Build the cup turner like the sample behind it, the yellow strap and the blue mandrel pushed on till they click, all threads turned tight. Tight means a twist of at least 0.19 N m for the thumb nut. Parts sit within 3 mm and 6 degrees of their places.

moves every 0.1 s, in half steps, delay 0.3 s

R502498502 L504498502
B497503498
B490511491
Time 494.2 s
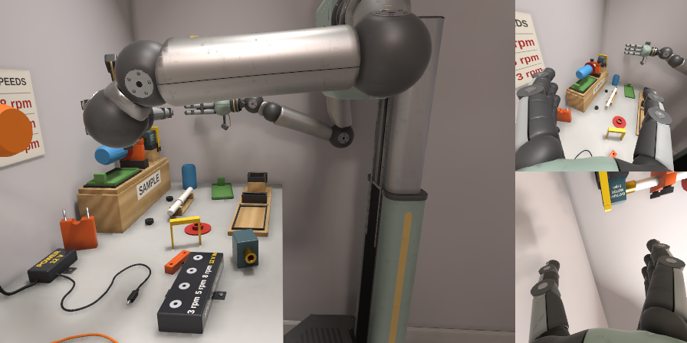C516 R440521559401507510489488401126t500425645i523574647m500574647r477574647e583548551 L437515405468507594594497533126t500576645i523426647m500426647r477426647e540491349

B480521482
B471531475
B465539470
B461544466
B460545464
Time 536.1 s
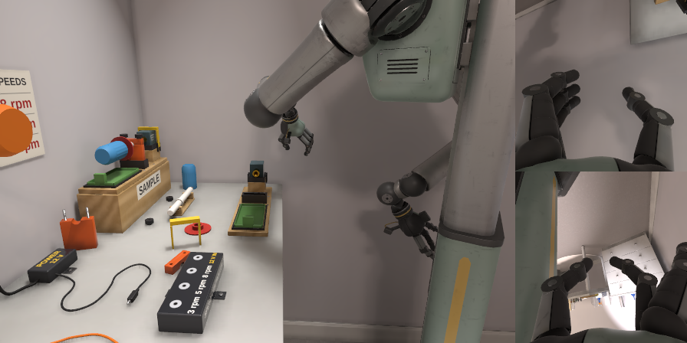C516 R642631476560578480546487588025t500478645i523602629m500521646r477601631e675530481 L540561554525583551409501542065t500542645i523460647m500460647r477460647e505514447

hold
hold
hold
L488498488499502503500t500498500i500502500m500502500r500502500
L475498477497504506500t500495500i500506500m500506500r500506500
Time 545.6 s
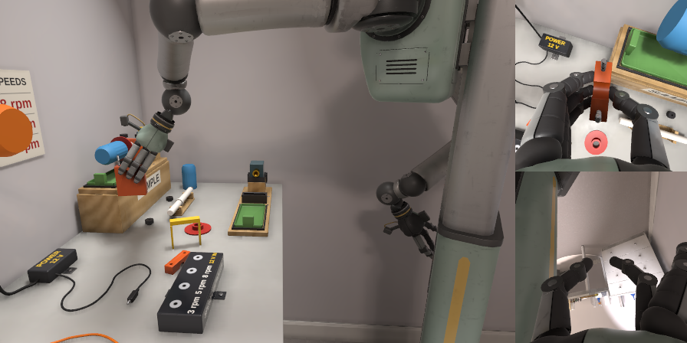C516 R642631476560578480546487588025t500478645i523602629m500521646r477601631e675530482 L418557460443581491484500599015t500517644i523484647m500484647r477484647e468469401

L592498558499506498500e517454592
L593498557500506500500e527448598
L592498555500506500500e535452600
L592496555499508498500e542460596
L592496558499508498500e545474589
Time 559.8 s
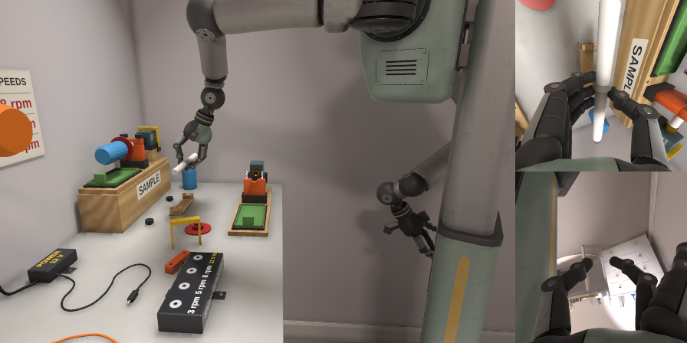C516 R642631476560578480546487588025t500478645i523602629m500521646r477601631e675530482 L446561501455589504411455507014t500517644i523485647m500485646r477485647e476462433

L605500478501498509500e538450566
L609500476501498509500e554446580
L604500476499498510500e567452586
L601504475498498508500e573470585
L593512476500498507500e569490573
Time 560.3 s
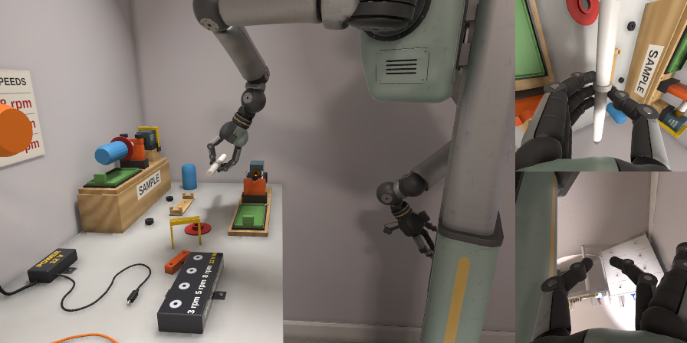C516 R642631476560577480546487588025t500478645i523602629m500521646r477601631e675530481 L477561495447584506416446506014t500517644i523485647m500485646r477485646e484453446

L563534481500500504500e550524554
L533552490499500503500e528542532
L511552496
L502540496
L501520497
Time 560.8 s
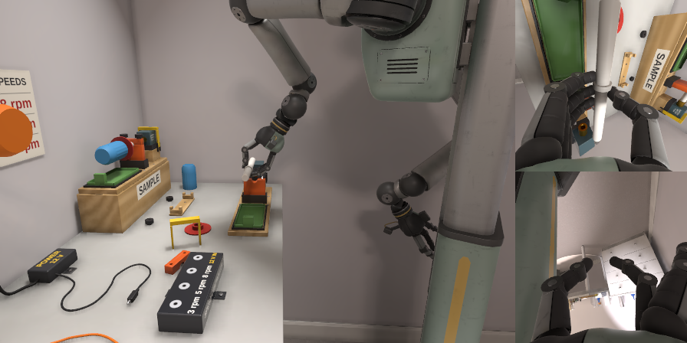C516 R643631476560578480546487588025t500478645i523602629m500521646r477601631e675530481 L496566491442581505419442506014t500517644i523485647m500485646r477485646e499454463

hold
hold
hold
L501502497501500506500
L503504498503500512500
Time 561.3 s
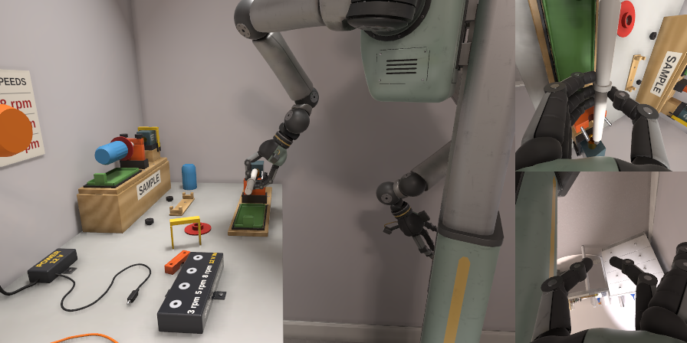C516 R642631476560578480546487588025t500478645i523602629m500521646r477601631e675530482 L497574491442581505419441506014t500517644i523485647m500485646r477485646e500459464

L505504497503500517500
L503504498502500520500
L502504499502500520500
L502504499501500518500e544520528
L501502497502500511500
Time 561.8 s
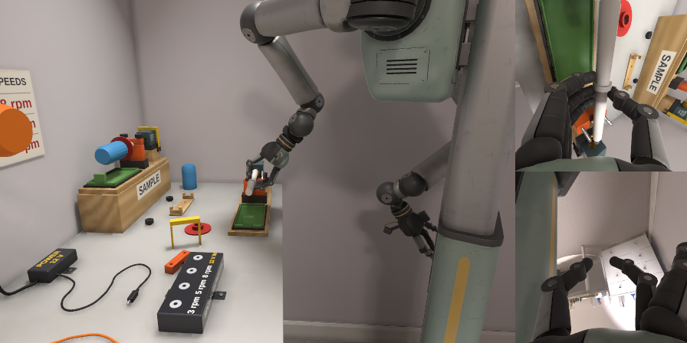C516 R642631476560578480546487588025t500478645i523602629m500521646r477601631e675530482 L497575491433574506426433505014t500517644i523485647m500485646r477485646e506464469

hold
L498498497
Lt500464478m500522489
hold
hold
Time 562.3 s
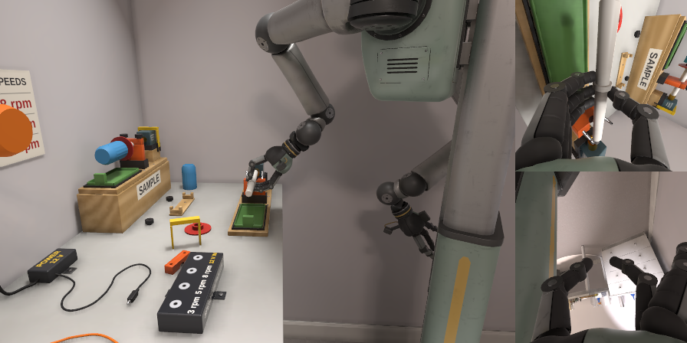C516 R642631476560578480546487588025t500478645i523602629m500521646r477601631e675530481 L497575491427568507432427504014t500517644i523485647m500485646r477485646e512467473

L502498496
L500498493
hold
hold
hold
hold
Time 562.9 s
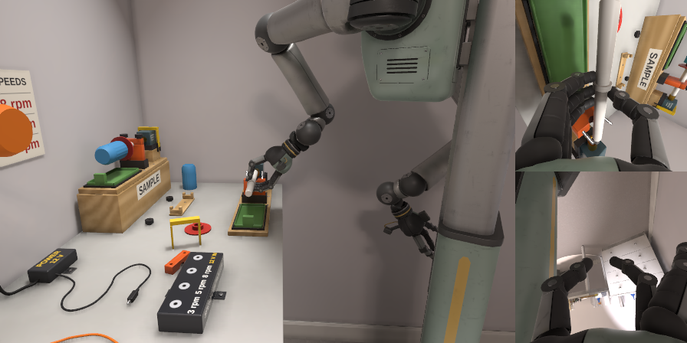C516 R642631476560578480546487588025t500478645i523602629m500521646r477601631e675530481 L497575490427568507432427504014t500517644i523486647m500486646r477486646e512467473

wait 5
L499500498500500496500
L499498498500500488500
L499498498500500484500
L501498497499500482500
L500498500499500482500
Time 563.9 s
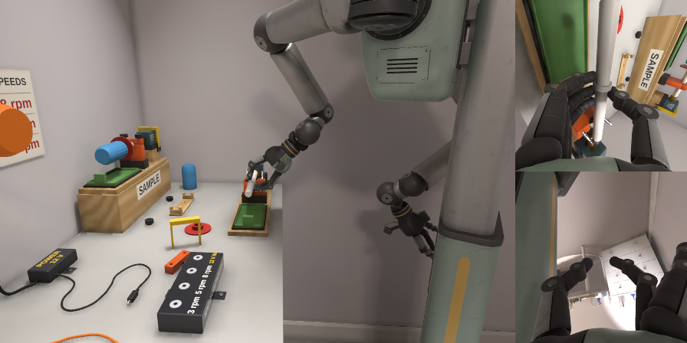C516 R642631476560578480546487588025t500478645i523602629m500521646r477601631e675530481 L497575490430571506429429505014t500517644i523486647m500486646r477486646e510465471

L500496500500500484500
L502498499500500484500
L502498499500500484500
L501506502500500488500
L501514502e486518487
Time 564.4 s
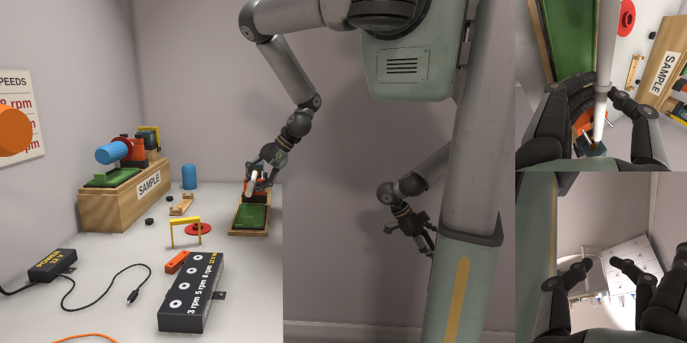C516 R642631476560578480546487588025t500478645i523602629m500521646r477601631e675530481 L497576491442581506419441505014t500517644i523486647m500486646r477486646e500460465

L502514511r500523489e490528494
L501506518e496522498
L503500521
L503498521500500500500
L502496520
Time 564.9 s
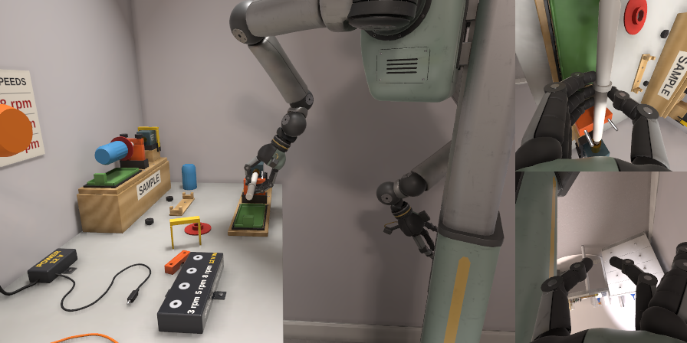C516 R642631476560578480546487588025t500478645i523602629m500521646r477601631e675530481 L497578493446584505416446505014t500517644i523486647m500486646r477486646e497463462

L503498512
hold
L500498500
hold
hold
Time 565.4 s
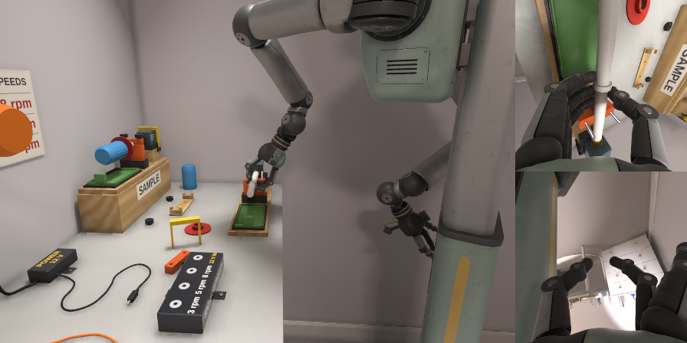C516 R642631476560578480546487588025t500478645i523602629m500521646r477601631e675530482 L497578498446584505416446505014t500517644i523486647m500486646r477486646e498464463

Lt500472486i500518493m500517492r500518492
Lt500490496i500506498m500506498r500506498
Lt500501500i500499500m500499500r500499500
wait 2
Lt500500499i500499500m500499500r500499500
L505486497t500502500i500498500m500498500r500498500
L510470497t500507500i500491499m500492499r500492499
L512452497t500509500m500492499r500491499
L516442495t500506501m500494500r500494500
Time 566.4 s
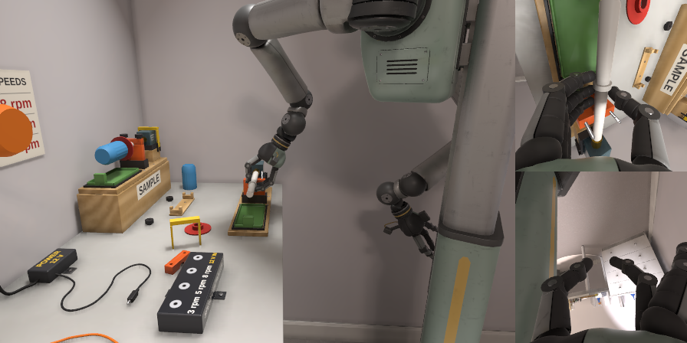C516 R642631476560578480546487588025t500478645i523602629m500521646r477601631e675530482 L497578498446584505416446505019t500520644i523483647m500483647r477483647e498463463

L516448495t500502500i500498500e502462499
L511464496e509460504
L506480499e510472506
hold
hold
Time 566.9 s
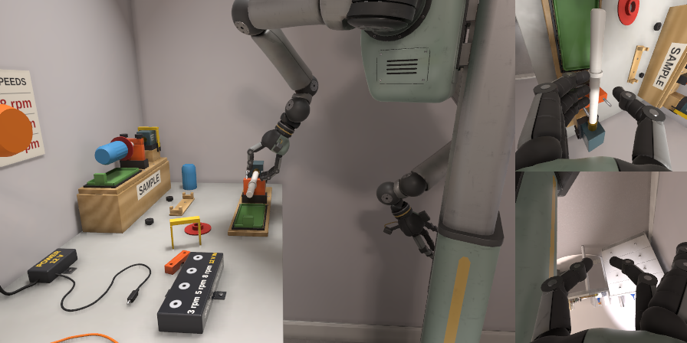C516 R642631476560578480546487588025t500478645i523602629m500521646r477601631e675530481 L501565498446584506416446505034t500527644i523475646m500475646r477475647e499454463

hold
Lt500500501
hold
Lt500503501i500496501m500497501r500496501
Lt500514504i500481504m500486503r500483503
Lt500528505i500453500m500469504r500450498
Lt500539501i500440490m500459500r500436488
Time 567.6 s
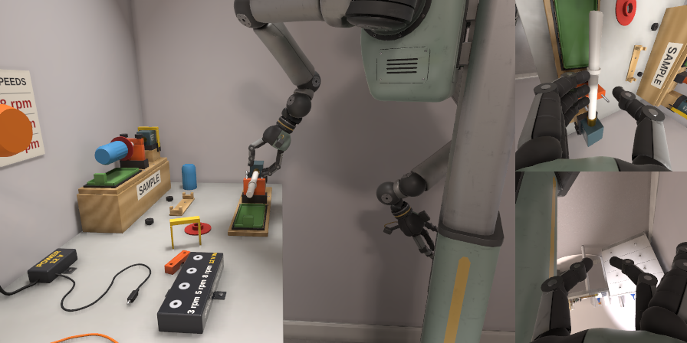C516 R642631476560578480546487588025t500478645i523602629m500521646r477601631e675530481 L501564498446584505416446505035t500527645i523475647m500475647r477474647e500452463

Lt500536497i500447483m500465496r500448484
Li500465482m500479496r500472486
Lt500515496i500483489r500487491
Li500491493r500490492
hold
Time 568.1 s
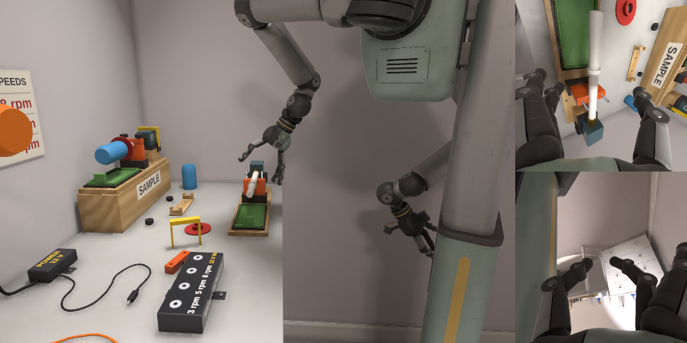C516 R642631476560578480546487588025t500478645i523602629m500521646r477601631e675530481 L501564498446584505416446505121t500568647i523406636m500429648r477407637e500452463

L500490496500502500500t500498499m500503500
L498476492t500493500m500507500
L488472475492512498500t500490500m500510500
L472484444484530496500t500490499m500510499
L458494425477542493500t500491499m500510499
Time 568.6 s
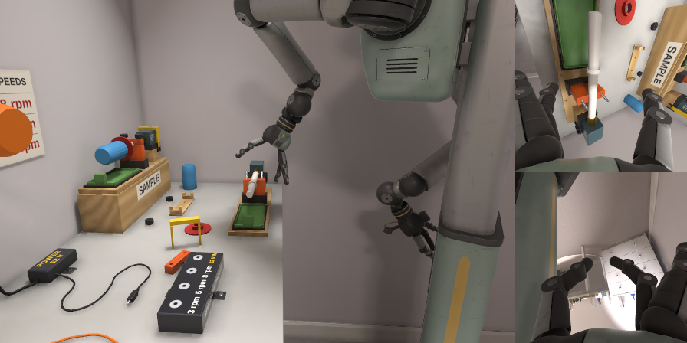C516 R642631476560578480546487588025t500478645i523602629m500521646r477601631e675530481 L501562497446584506416446506124t500572645i523398629m500430647r477398629e499451463

L453498416474546492500t500492499m500504499e445466426
L452498414474546492500t500494500m500504500e449466421
L456498417475546494500t500500501m500507501r500500501e439484404
L457498419477548493500t500487502i500502502m500531499r500504504e435504385
L456500417477550493500t500502500i500500499m500501500r500501500e434520363
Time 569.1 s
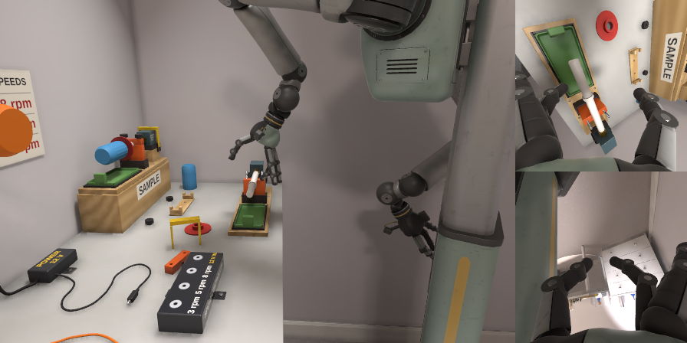C516 R642631476560578480546487588025t500478645i523602629m500521646r477601631e675530482 L490560479453588506423456546099t500559645i523398629m500442646r477397629e486442445

L454498418480548493500t500499499e441536344
L453498416480550493500t500498498m500490499r500497497e456542334
L454498418480550493500t500499499i500498498m500494499r500498498e476538336
L454498418481552495500t500500499i500498498e494534339
L455498420481552495500t500502500m500497500e510534351
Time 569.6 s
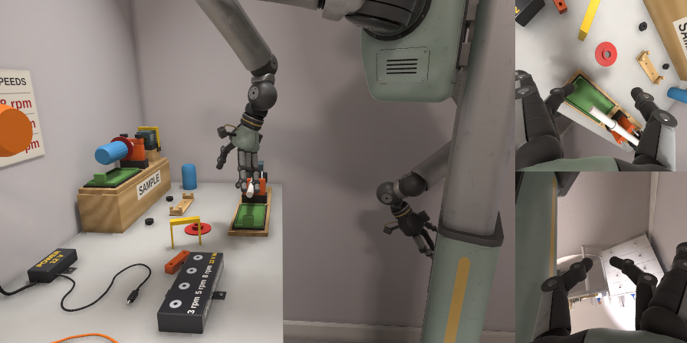C516 R642631476560578480546487588025t500478645i523602629m500521646r477601631e675530482 L478560457462592506450474583091t500556645i523401632m500448647r477401632e470448408

L455498420483552494500e524526359
L455498420484550493500i500498498r500497498e535528366
L455498420485552495500e541526381
L454502418485552495500r500496496
L456508421485552495500i500497498r500497497e545520415
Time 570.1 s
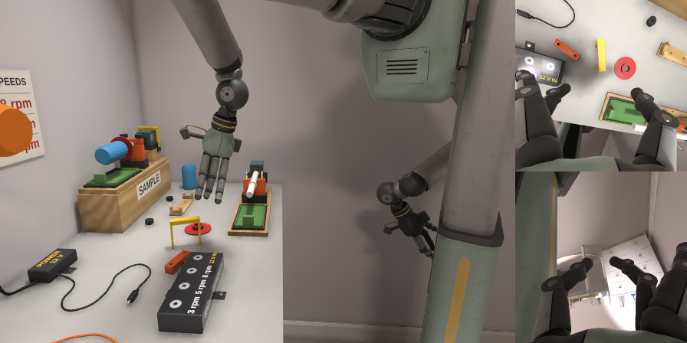C516 R642631476560578480546487588025t500478645i523602629m500521646r477601631e675530482 L466560435471596506493491599093t500556645i523403634m500445647r477402633e474456367

L464530435488544495500e533528441
L477566458494530497500i500496497e515526478
L488590479496516498500i500495496e495526507
L497594495e488540523
L501580502e488536519
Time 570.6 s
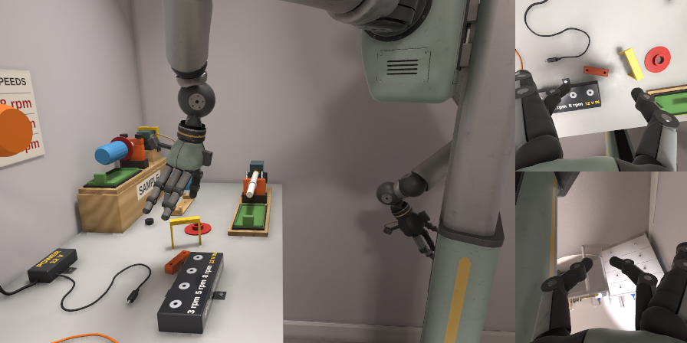C516 R642631476560578481546487588025t500478645i523602629m500521646r477601631e675530482 L455568416479598506533502594094t500557645i523401632m500445647r477398629e483462348

L503556501e493528516
L503532501
hold
hold
hold
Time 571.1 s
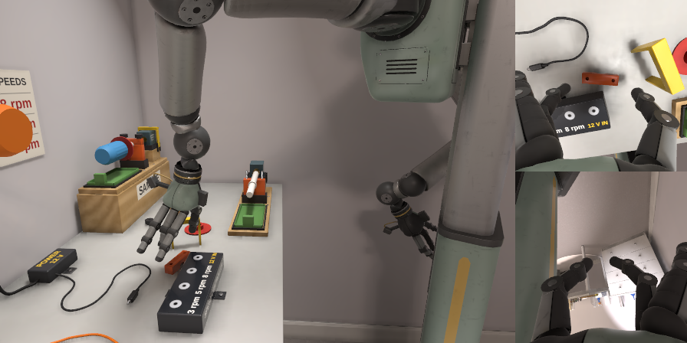C516 R642631476560578480546487588025t500478645i523602629m500521646r477601631e675530482 L454587415479598505536502593094t500557645i523397629m500445647r477398629e480470353

L503498501
hold
L504498502
hold
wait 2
L502512499498500501500t500498500m500503500
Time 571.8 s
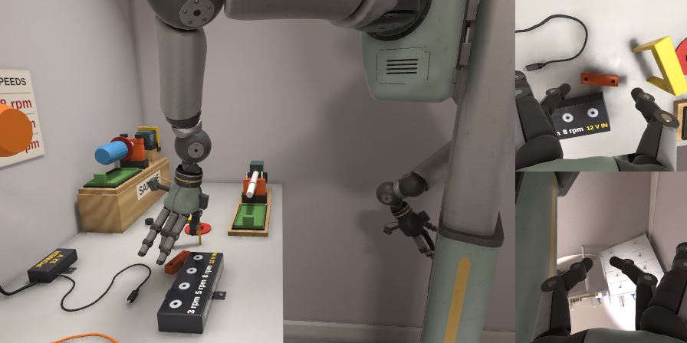C516 R642631476560578480546487588025t500478645i523602629m500521646r477601631e675530482 L454588415479598506536502593094t500557645i523397629m500445647r477398629e480470353

L501526497t500494501i500502502m500509501r500502502
L497538499498500501500t500498500i500501500m500503500r500499500
L496542500498500501500i500500499m500498500
L497538502
L498530501t500501500i500496496
L500516500i500496496
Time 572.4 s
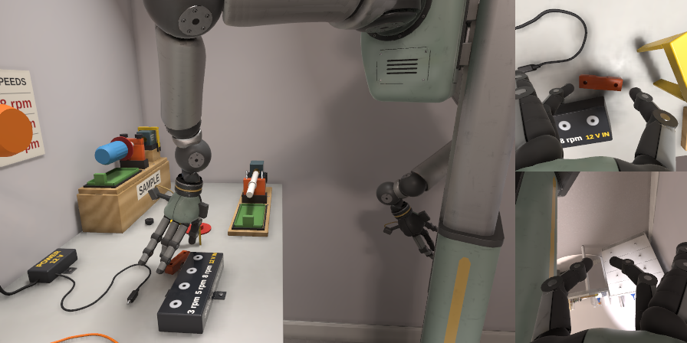C516 R642631476560578480546487588025t500478645i523602629m500521646r477601631e675530482 L453595415479598504536504593087t500554645i523400632m500450647r477397629e478474357

L503504501
hold
hold
Lt500496500i500496496m500503500
Lt500494500m500505500
Lt500495500
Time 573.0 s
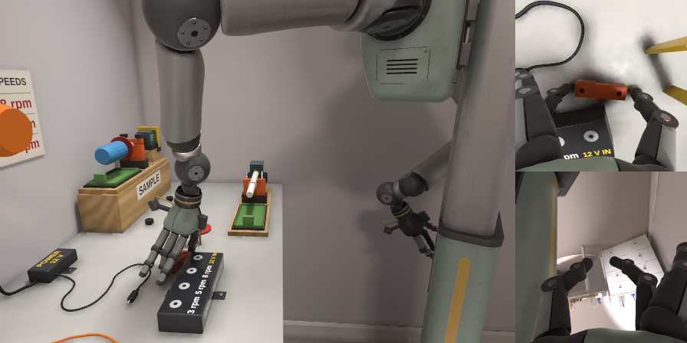C516 R642631476560578480546487588025t500478645i523602629m500521646r477601631e675530482 L453600415478598504536504593091t500555645i523401633m500447647r477399630e478476359

Li500496496m500505500
Lm500505500
Lt500499500m500505500
Lt500497500m500505500
Lt500496500m500505500
Lm500505500
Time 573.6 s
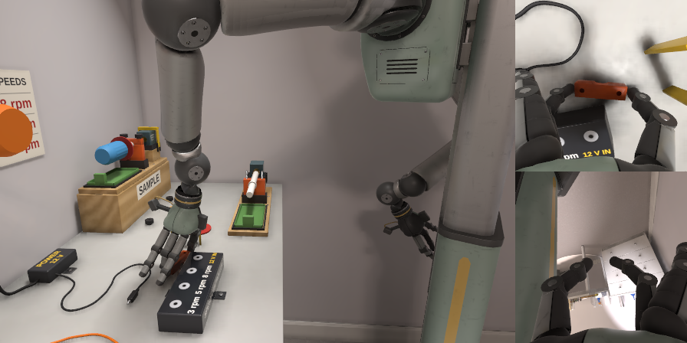C516 R642631476560578480546487588025t500478645i523602629m500521646r477601631e675530482 L453600415478598504536504593079t500550645i523402633m500454647r477399630e478476359

L503496501t500501500m500501500
L503482501t500484499i500497498m500526496r500501500
L503462501t500466493i500501500m500549483r500503503
L503436501t500454487i500504503m500561470r500506505
L503416498i500506505m500559470r500506505
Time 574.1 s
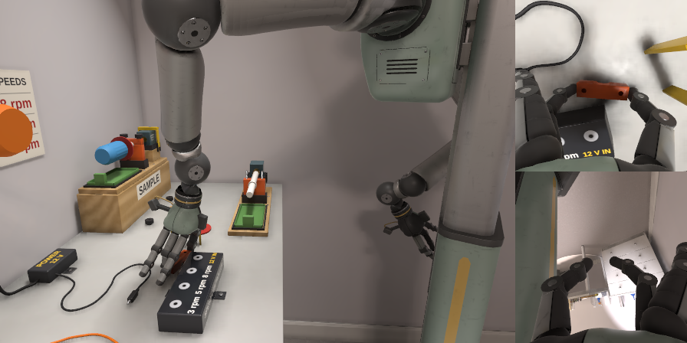C516 R642631476560577480546487588025t500478645i523602629m500521646r477601631e675530482 L453599415479598504536504593072t500548645i523402633m500459647r477399631e478475359

L502402499t500453485i500507505m500562468r500507505
L503396501i500507505e515460470
L509398511499504498500i500506504r500504503e508460482
L514406529497510499500i500506504
L528436556498522501500
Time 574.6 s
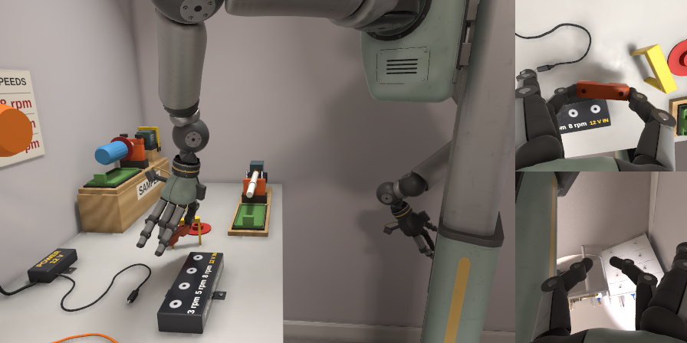C516 R642631476560577480546487588025t500478645i523602629m500521646r477601631e675530481 L453577415478598505536504593068t500546645i523409638m500460646r477410640e482467350

L539468582500530500500
L545490592499534498500
L546496594499536498500
L546498594500536500500e465492583
L546498594500536500500
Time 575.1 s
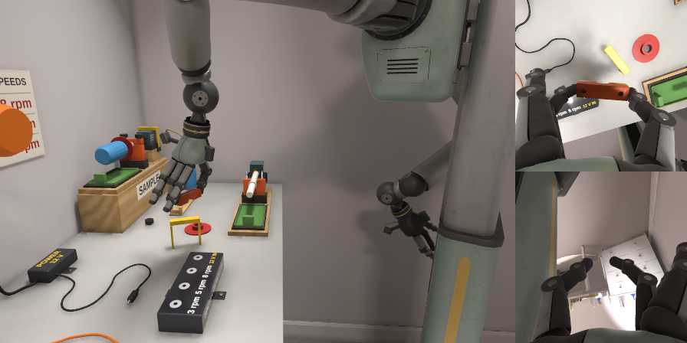C516 R642631476560578480546487588025t500478645i523602629m500521646r477601631e675530481 L462562434481598509557504582068t500546645i523415642m500460646r477411640e477462359

L546498594500536500500
L546498594500536500500
L545498592500536500500
L546498594502536499500
L546498594502536499500
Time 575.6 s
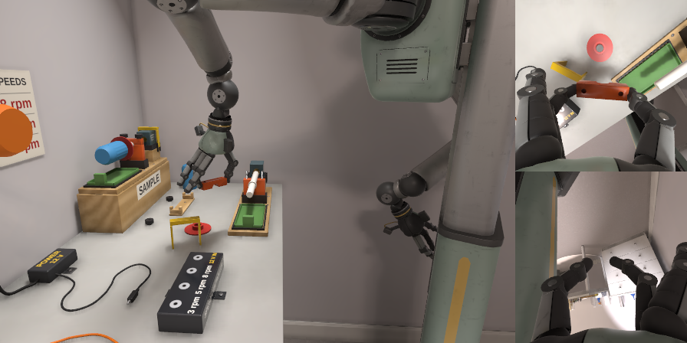C516 R642631476560578480546487588025t500478645i523602629m500521646r477601631e675530482 L472562457484598514580505560068t500546645i523415642m500460646r477411640e469461382

L546496594500536500500e500496595
L545496592500534500500e506494594
L543498593502534499500
L545498592502536499500
L545496592500536500500
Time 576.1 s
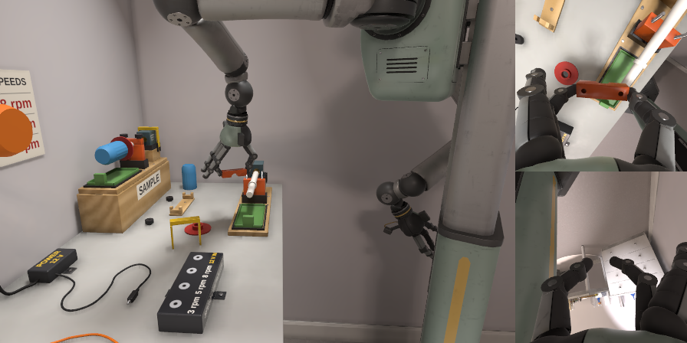C516 R642631476560577480546487588025t500478645i523602629m500521646r477601631e674529481 L484562483490598518595504531068t500546645i523415642m500460646r477411640e469461407

L543498589500534500500
L538500580502530499500
L527506554503522501500
L514512529501512502500
L505508509
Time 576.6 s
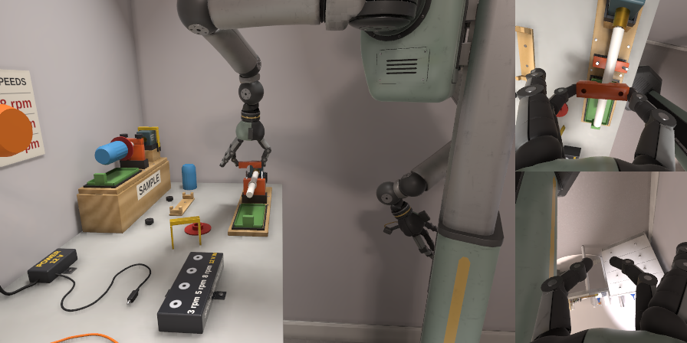C516 R642631476560578480546487588025t500478645i523602629m500521646r477601631e675530482 L495562508497598520600504499068t500546645i523415642m500460646r477411640e474462430

hold
L501498497502500499500
hold
hold
hold
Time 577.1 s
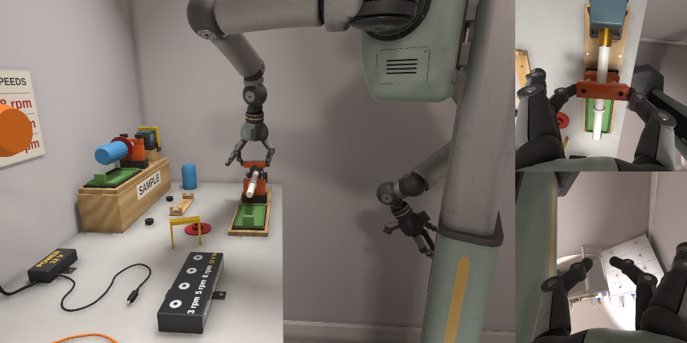C516 R642631476560578480546487588025t500478645i523602629m500521646r477601631e675530482 L497564512497598520600504494068t500546645i523415642m500460646r477411640e476463434

hold
L501498497
L500498496
hold
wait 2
L500506500503500501500
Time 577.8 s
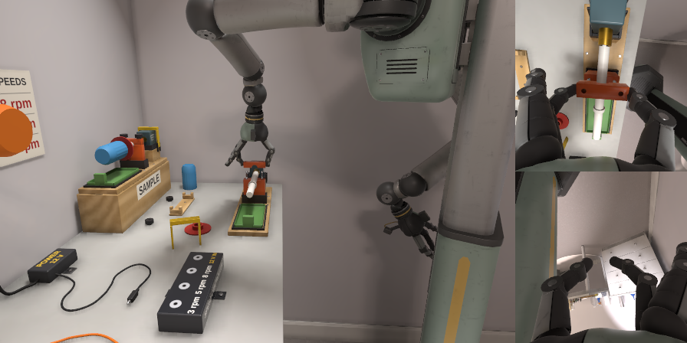C516 R642631476560578480546487588025t500478645i523602629m500521646r477601631e675530482 L497564511498598521600504494068t500546645i523415642m500460646r477411640e476463433

L498514501505500501500
L500518500
L502518499
L502516499
L501514497
hold
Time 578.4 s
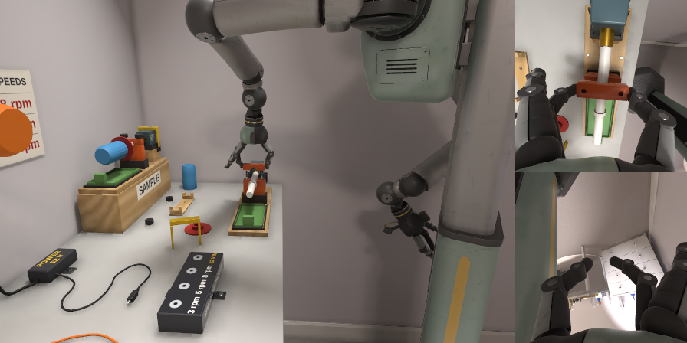C516 R642631476560578480546487588025t500478645i523602629m500521646r477601631e675530482 L497567512497597523600504494068t500546645i523415642m500460646r477411640e476466433

hold
L502498499
hold
L502500499
L502508499
L501518497
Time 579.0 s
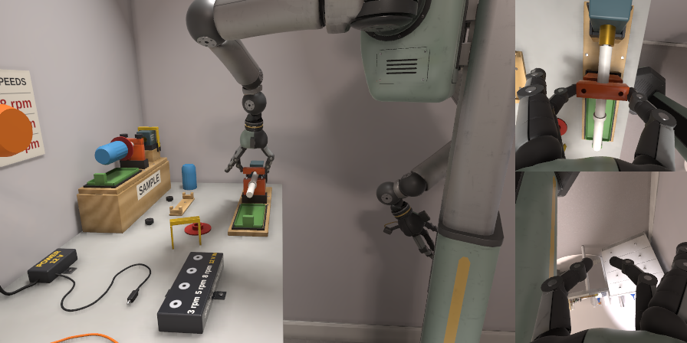C516 R642631476560578480546487588025t500478645i523602629m500521646r477601631e675530482 L497570512497597523600505494068t500546645i523415642m500460646r477411640e476467433

L501522497
L502520499
L502510499
L501502497
hold
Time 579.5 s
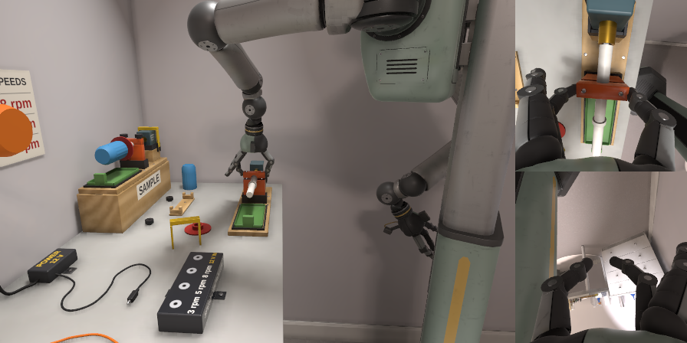C516 R642631476560578480546487588025t500478645i523602629m500521646r477601631e675530482 L497575512497597523600504493068t500546645i523415642m500460646r477411640e477470434

hold
Lt500464492m500551480
L502500499500502500500t500487499m500519497
Lt500501500m500500501
L501498497500500500500
Lt500501500m500501500
L501496497t500501500m500501500
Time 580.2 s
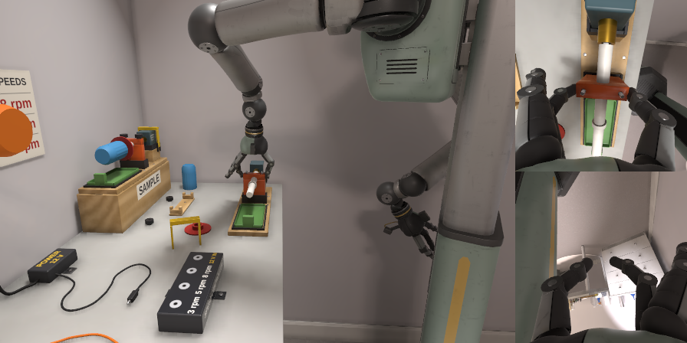C516 R642631476560578480546487588025t500478645i523602629m500521646r477601631e675530482 L497575512497597523600504493072t500547645i523415642m500457647r477411640e477470434

L501486497t500502500m500499500
L500470496t500506500i500494496m500493499r500496497
L500450493t500510500i500490493m500489499r500491493
L504436491t500507500i500487491m500491499
L504444491t500502500i500490492m500496500r500494495
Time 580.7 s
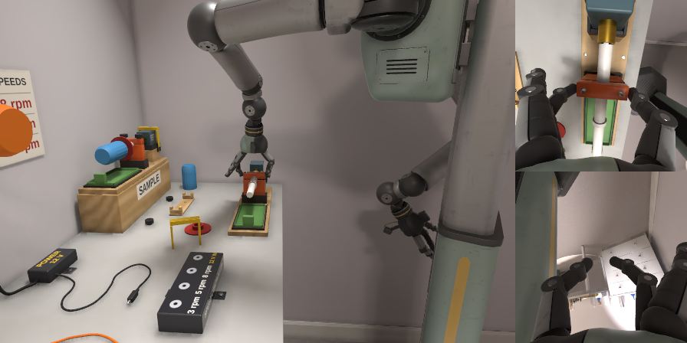C516 R642631476560578480546487588025t500478645i523602629m500521646r477601631e675530482 L496572512497597523600504493077t500550645i523414642m500455647r477411640e476468433

L500460493i500492493
L501478497t500498500i500495495r500496497
Li500496497r500489491
hold
Lr500494494
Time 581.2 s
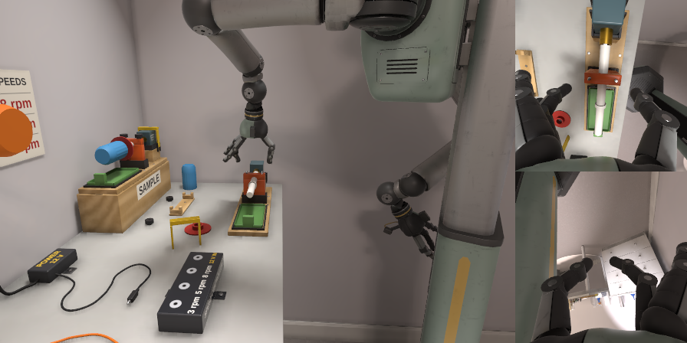C516 R642631476560578480546487588025t500478645i523602629m500521646r477601631e675530482 L497560510497597523600504493090t500554645i523400631m500447646r477407637e475461430

L501500497500498500500t500499500m500502500
L493500492502488499500t500495500m500506500
L484498489502476496500t500492500m500509500
L475498485505464493500t500489500m500511500
L468498481507454491500t500491500m500511500
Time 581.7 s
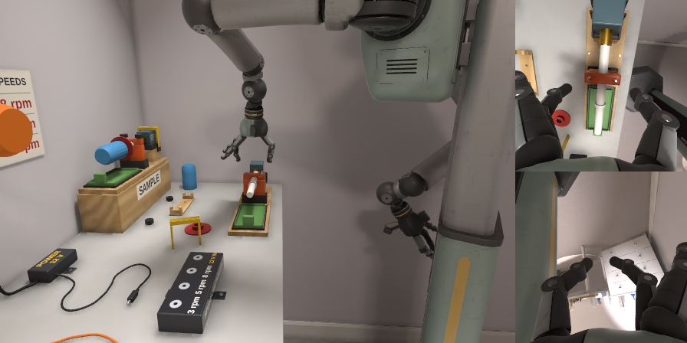C516 R642631476560578480546487588025t500478645i523602629m500521646r477601631e675530482 L496560510497597523600504499084t500552645i523398629m500451646r477401633e474461429

L465500479507450491500t500493500m500511500
L465498479507448491500t500495500m500512500
L465498479506446490500t500494500m500505500
L465498479506448490500t500492500m500505500
L465500479507448491500t500489500m500504500
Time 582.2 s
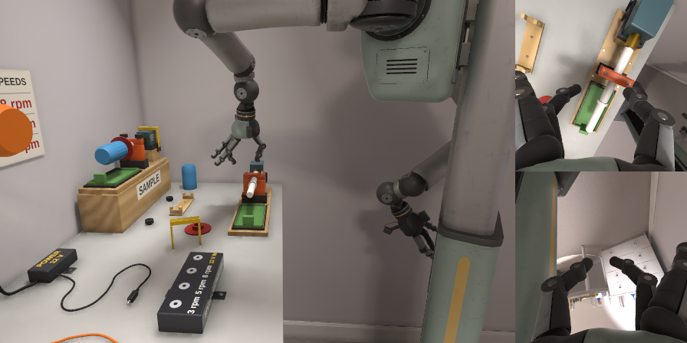C516 R642631476560578480546487588025t500478645i523602629m500521646r477601631e675530482 L487560505494596527592495538059t500542645i523398629m500465647r477402633e471464420

L466498481507448491500t500491499i500501501m500516497r500497497
L466498481506448490500t500500501i500500499m500501500r500496496
L465498479507448489500t500499500m500499500r500495496
L465500479510450489500t500496500i500499499m500502500
L465500479510450489500t500497500m500498501r500496496e496506465
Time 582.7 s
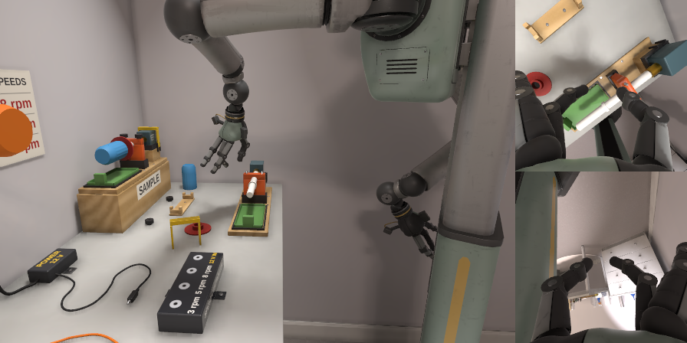C516 R642631476560578480546487588025t500478645i523602629m500521646r477601631e675530482 L477560500490595528563484576038t500532645i523398630m500477645r477403634e470468412

L466498481510450489500i500497498r500497497
L466496481512450488500i500496497r500497497
L466498481511448487500i500498498m500498500
L465500479509448488500
L466498481510450489500i500499499
